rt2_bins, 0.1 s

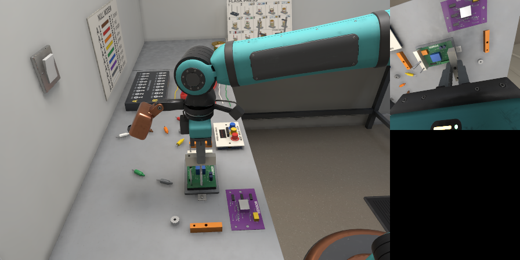R 612 74 933, 0 0 -100, -37 93 0, 13. Base. Camera 422 576 1372, 31 -77 -56, -94 -35 -4

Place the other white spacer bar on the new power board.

0 128 128 128 128 128 128 234 128 128 128
